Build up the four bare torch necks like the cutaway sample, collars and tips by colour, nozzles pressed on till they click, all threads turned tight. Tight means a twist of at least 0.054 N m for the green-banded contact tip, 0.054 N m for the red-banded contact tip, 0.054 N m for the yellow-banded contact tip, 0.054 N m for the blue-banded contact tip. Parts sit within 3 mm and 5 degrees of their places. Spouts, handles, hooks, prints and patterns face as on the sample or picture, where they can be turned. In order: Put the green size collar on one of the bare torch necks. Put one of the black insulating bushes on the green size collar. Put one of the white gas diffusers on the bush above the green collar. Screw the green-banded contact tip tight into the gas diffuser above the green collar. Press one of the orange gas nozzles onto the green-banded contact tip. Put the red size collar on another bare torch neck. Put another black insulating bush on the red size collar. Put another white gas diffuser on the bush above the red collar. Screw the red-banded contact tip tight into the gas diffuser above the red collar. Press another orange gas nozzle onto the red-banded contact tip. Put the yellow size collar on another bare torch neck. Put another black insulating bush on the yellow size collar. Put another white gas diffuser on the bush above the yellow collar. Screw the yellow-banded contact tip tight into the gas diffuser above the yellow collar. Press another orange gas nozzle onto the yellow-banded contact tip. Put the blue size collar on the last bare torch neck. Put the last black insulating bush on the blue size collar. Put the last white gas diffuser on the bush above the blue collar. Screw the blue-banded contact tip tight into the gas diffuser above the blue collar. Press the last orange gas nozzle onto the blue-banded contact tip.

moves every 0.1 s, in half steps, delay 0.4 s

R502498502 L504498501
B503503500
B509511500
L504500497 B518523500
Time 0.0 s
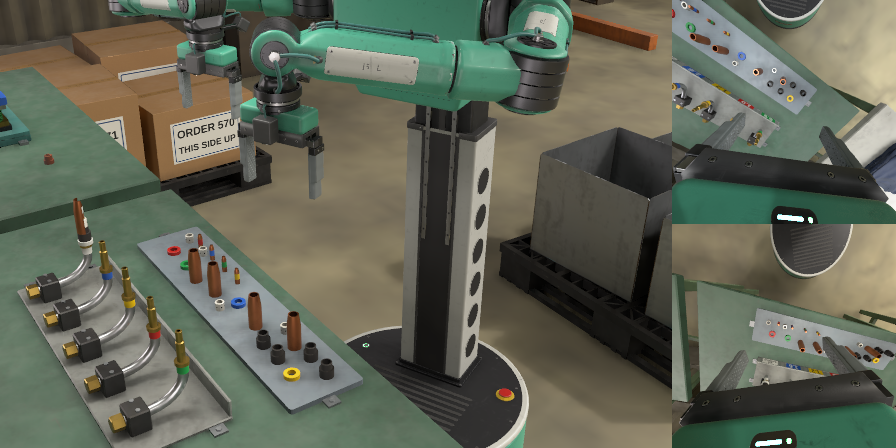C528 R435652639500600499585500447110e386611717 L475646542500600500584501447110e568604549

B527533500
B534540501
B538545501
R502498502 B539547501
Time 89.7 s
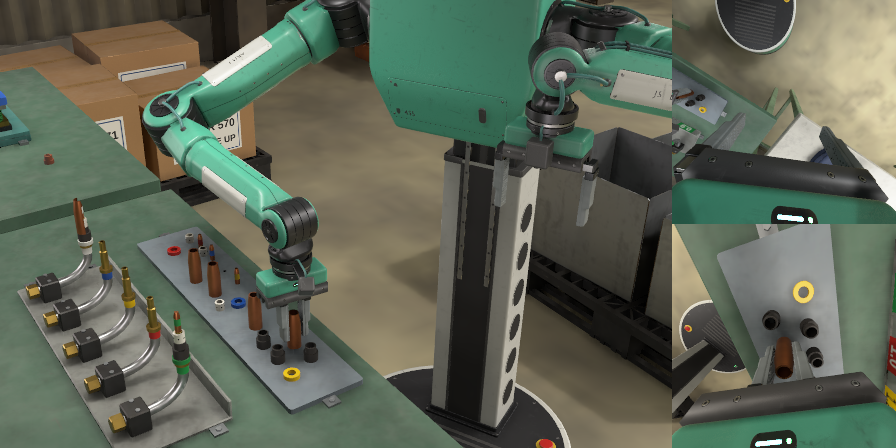C528 R477720548500600499412500453024e421650622 L568646519500600501585501447110e660608512

R455432461500430500500
R452442458500418500500
R450446456500414500500
R450448456498412500500
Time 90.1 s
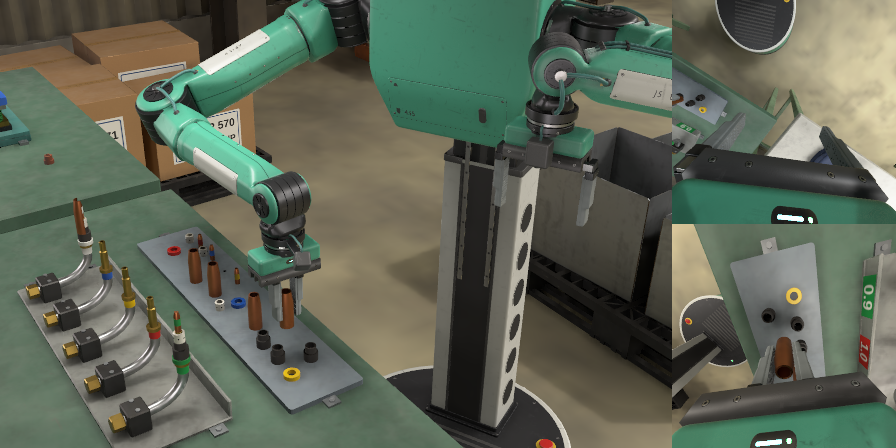C528 R473706545500600499417499444024e419643620 L568646519500600501585501447110e660608512

R447450454498412500500
R447450454500412500500
R447450452500412502500
R447452452498412502500
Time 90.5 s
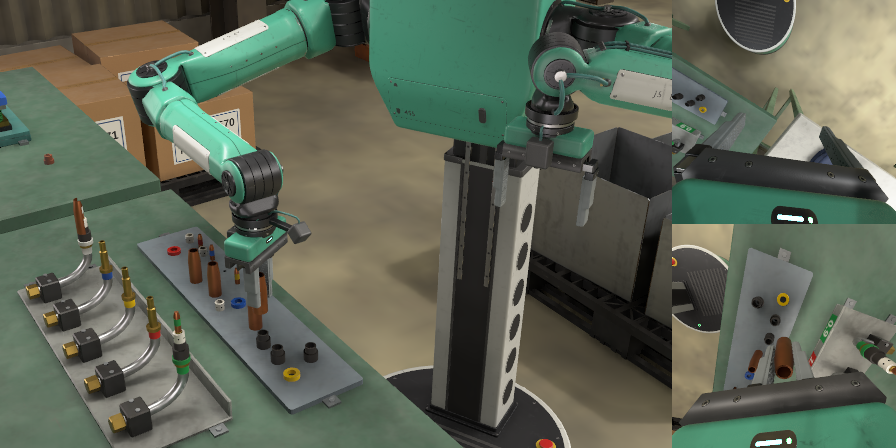C528 R463693535500600500461500408024e417633617 L568646519500600501585501447110e660608512

R447454454498412500500
R449456454498422500500
R452464458500442500500
R459478465500464502500
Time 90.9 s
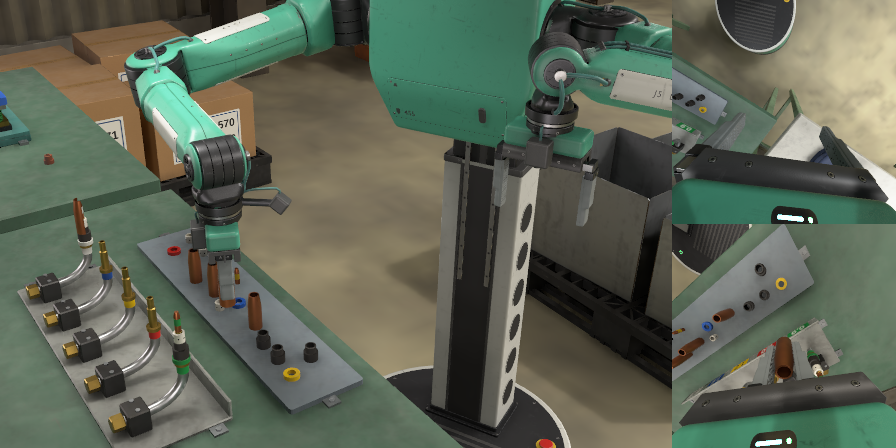C528 R452683525500600500525500403024e418624612 L568646519500600501585500447110e660608512

R470494477498484502500
R483504487
R491508497
R498506502500500500500
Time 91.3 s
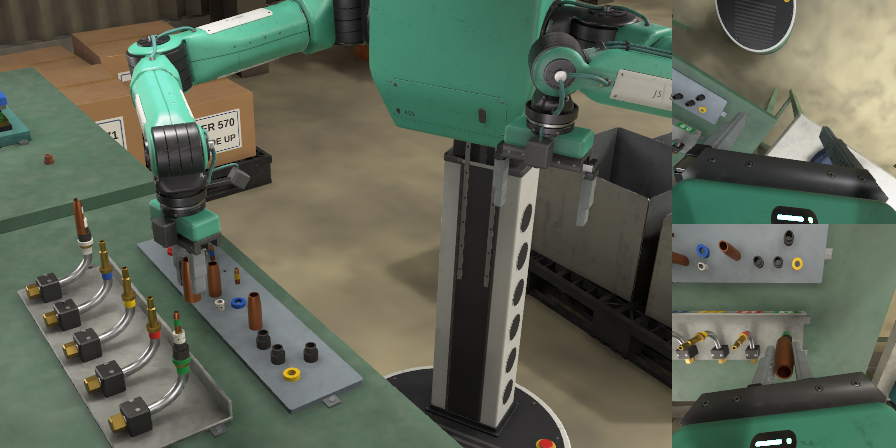C528 R441674515501600499572499431024e421619607 L568646519500600501585500447110e660608512

hold
hold
hold
hold
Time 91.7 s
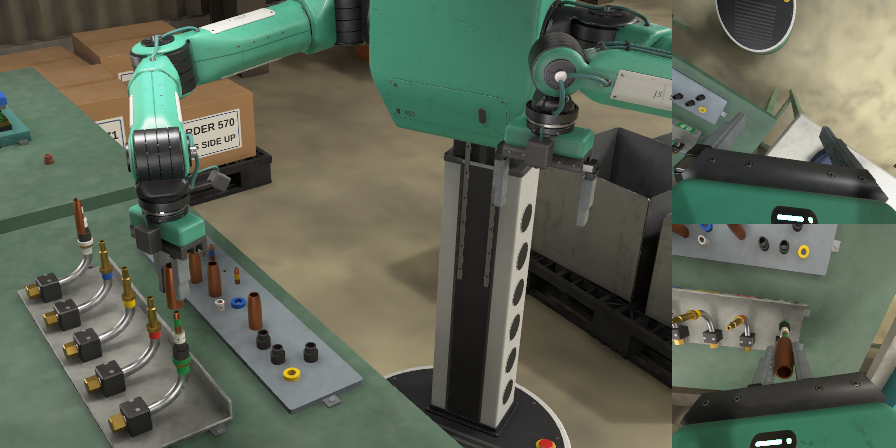C528 R436674511500600499577500436024e423618604 L568646519500600501585501447110e660608512

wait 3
R500498502
R500500502
R500504502
R500506502
R500508502
R500508502
R500510502
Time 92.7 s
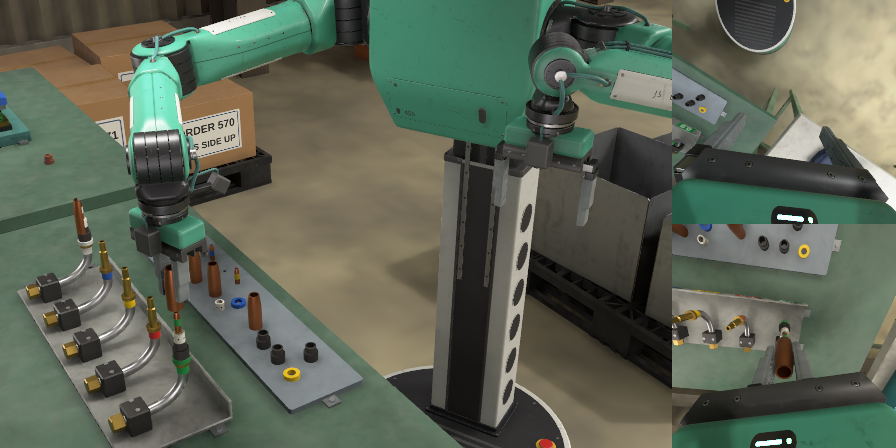C528 R436675511500600499577500436024e423619604 L568646519500600501585501447110e660608512

R500510502
R501510504
R501508504
R501508504
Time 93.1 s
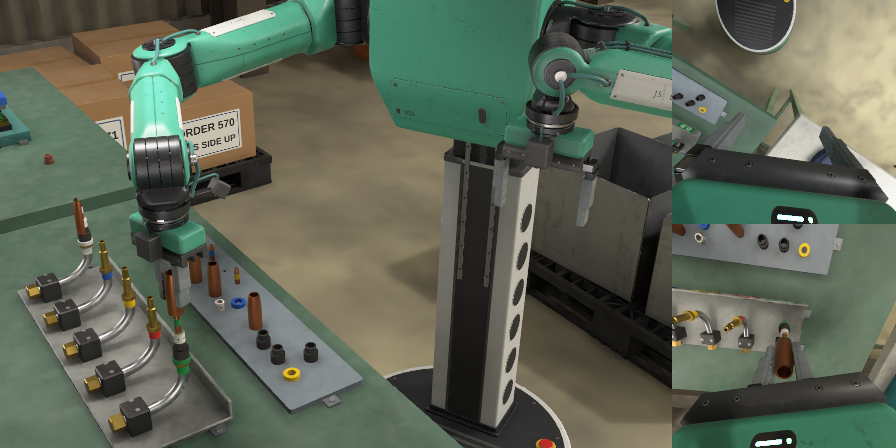C528 R436677510500600499577500436024e423619604 L568646519500600501585501447110e660608512

R500508502
R500508502
R501508504
R501508504
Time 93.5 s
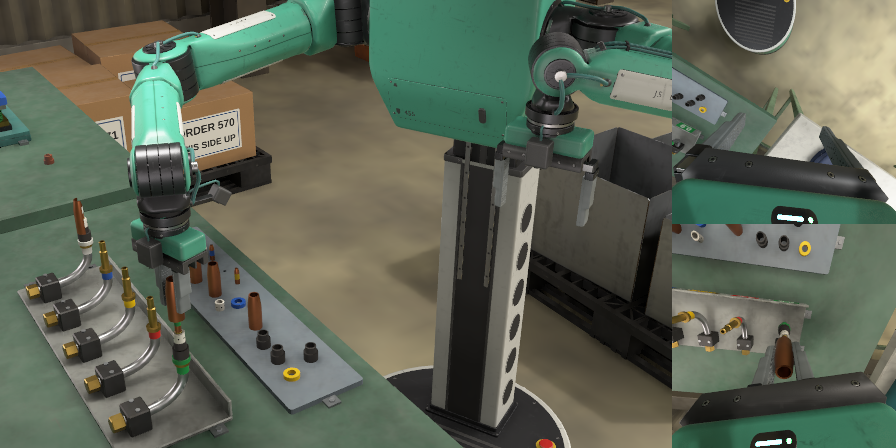C528 R436680510500600499577500436024e423621604 L568646519500600501585501447110e660608512

R500510502
R500510502
R500508502
R499508504
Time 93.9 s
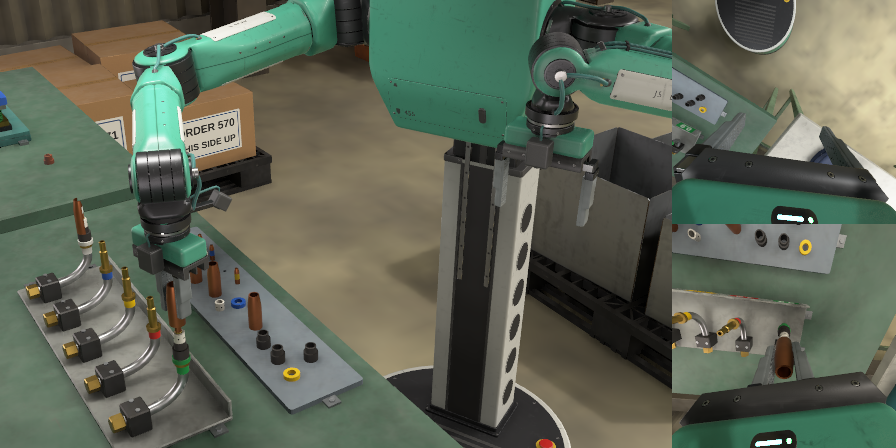C528 R436682510500600499577500436024e424622604 L568646519500600501585501447110e660608512

R499510504
R499510504
R500508502
R500506502
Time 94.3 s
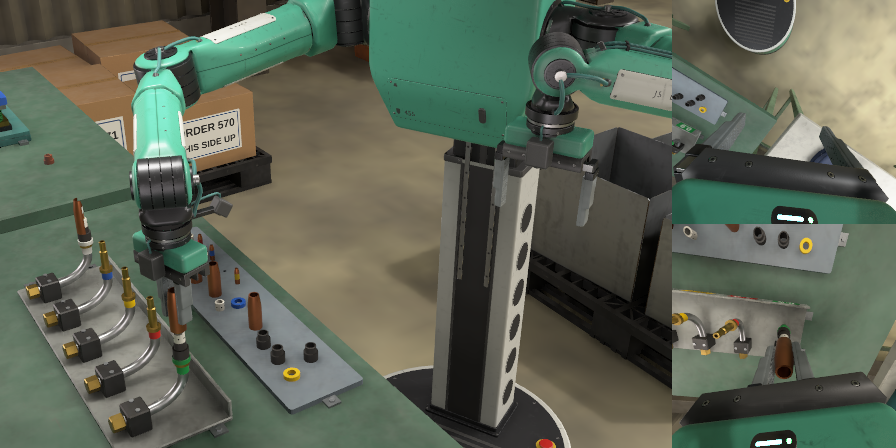C528 R436685510500600499577500436024e424623603 L568646519500600501585501447110e660608512

hold
hold
hold
R499502504
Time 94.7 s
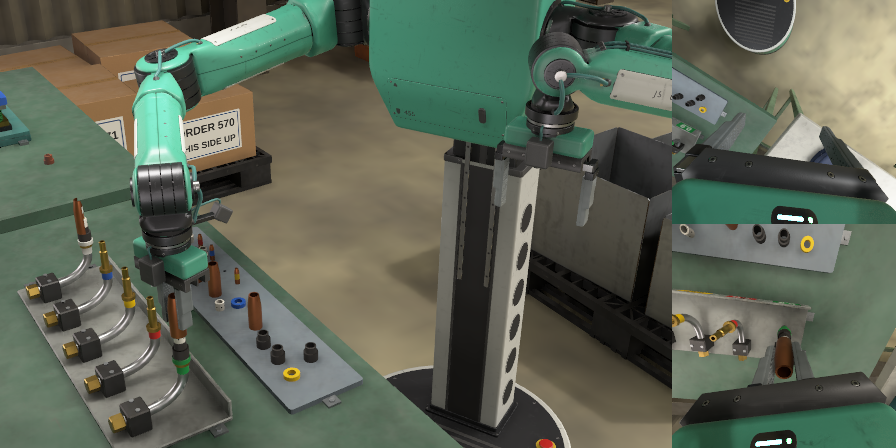C528 R436687510500600499577500436024e424624603 L568646519500600501585501447110e660608512

R499508504500502500500
R499510504500514500500
R499514504500528500500
R499518504500536500500
R499520504502538500500
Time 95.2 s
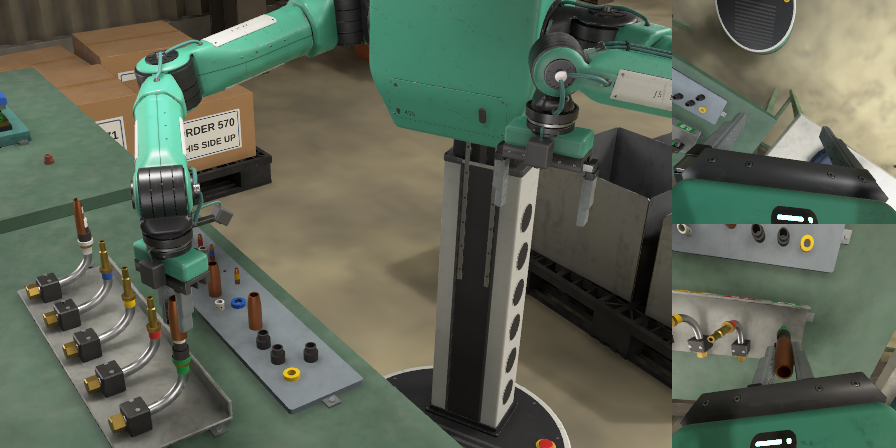C528 R436688510500600499577499436024e424625603 L568646519500600501585501447110e660608512

R499518504502538500500
R499520506500540500500
R499524506500540498500
R499528506502536498500
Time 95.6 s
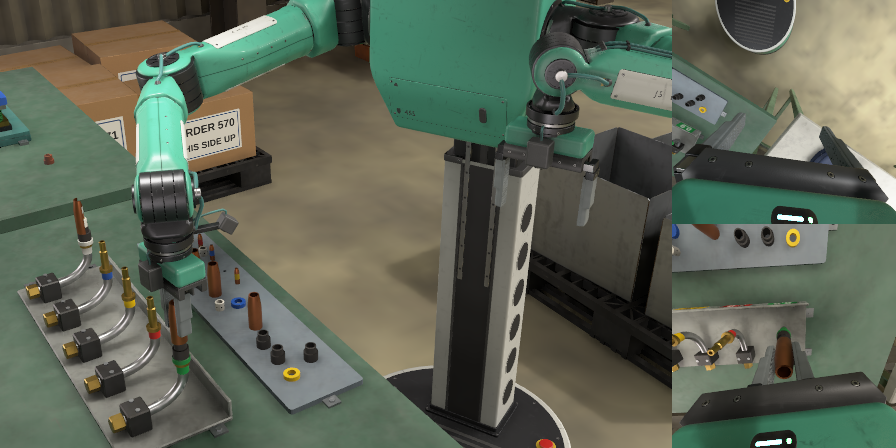C528 R436690510500600499562499422024e424626603 L568646519500600501585501447110e660608512

R497532507502524500500
R497532507
R497532507
R497530507
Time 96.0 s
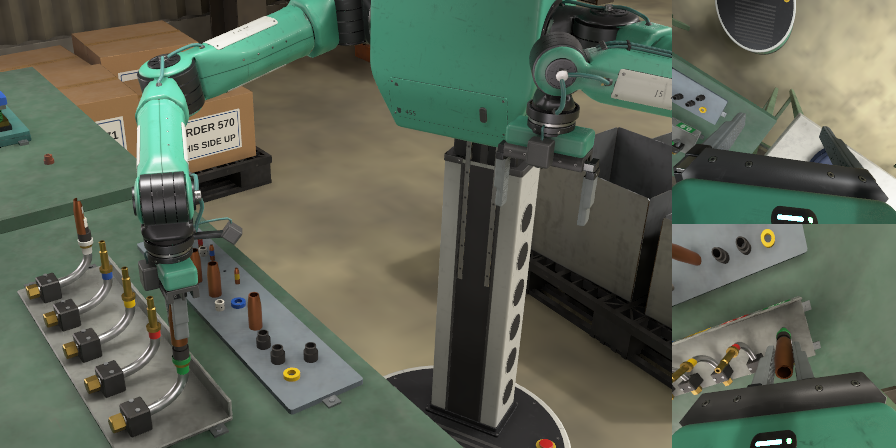C528 R436691510500600498539498408024e425627603 L569646519500600501585501447110e660608512

R497528507
hold
hold
hold
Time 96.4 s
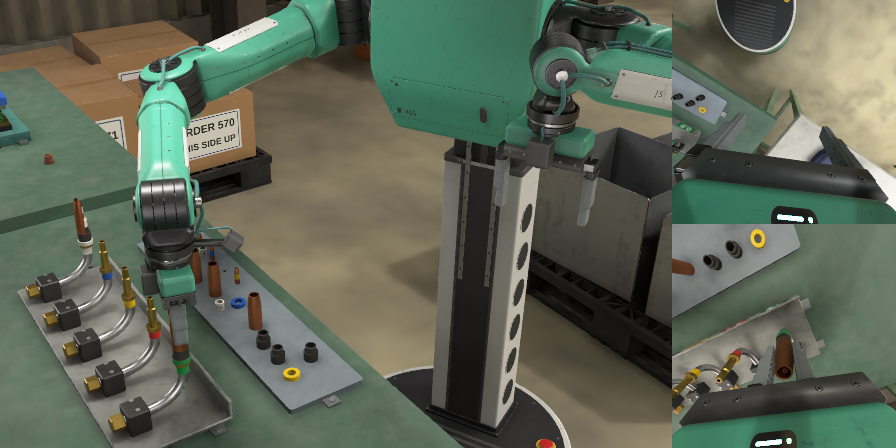C528 R436693510499600498532499405024e425628603 L569646519500600501585501447110e660608512

hold
R499518506
R497510507
R497502507
R497496507
hold
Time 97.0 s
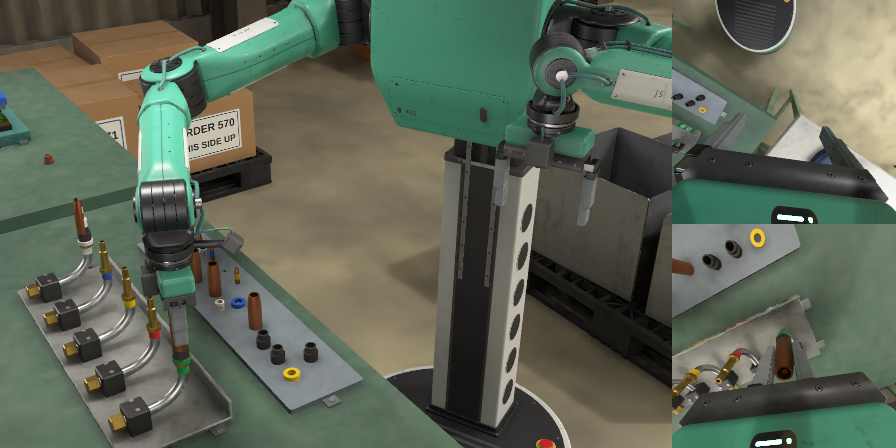C528 R436693510499600498532499405024e425628603 L569646519500600501585501447110e660608512

R499494506
hold
hold
R501496504500500500500
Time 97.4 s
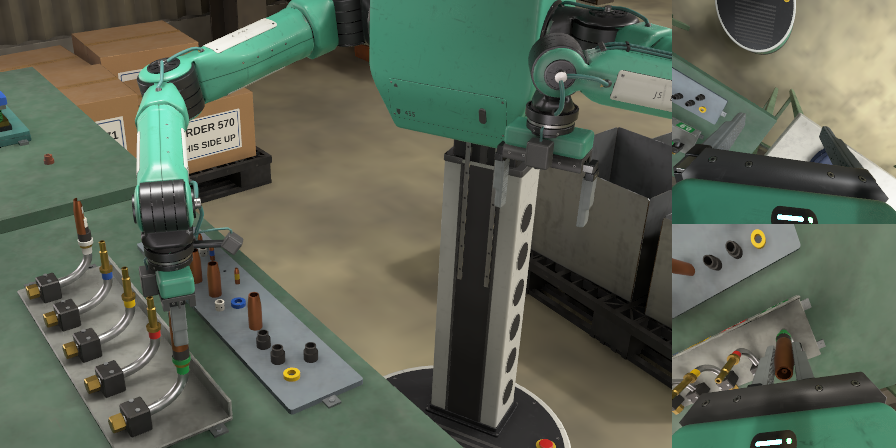C528 R436693510500600499532499405024e425628603 L568647519500600501585501447110e660608512

hold
hold
hold
R501498504
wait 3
R501498504500500500514
hold
hold
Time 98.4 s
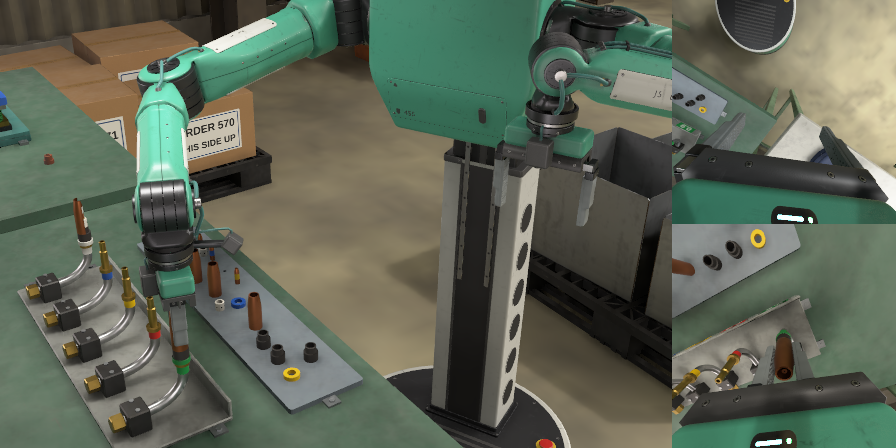C528 R436693510500600499532499405024e425628603 L568646519500600501585501447110e660608512

hold
R498496502
R499486504
R499470504
R499448504
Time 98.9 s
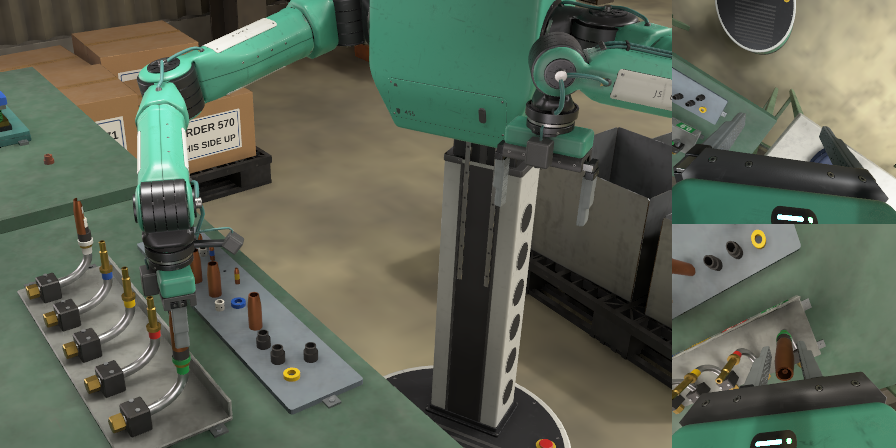C528 R436693510500600499532499405038e425628603 L568646519500600501585501447110e660608512

R499432504
R498426511
R498432521500498500500
R492460546
